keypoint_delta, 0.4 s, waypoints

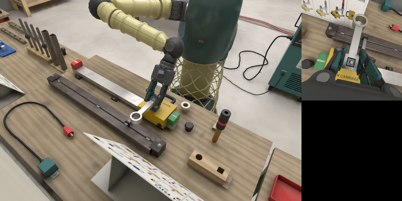R 19 615 612, -34 83 -45, -80 0 60, 35. Base. Camera 1611, 1 71 70, 100 -1 0

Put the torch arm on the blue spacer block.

R500502499525501483474500521
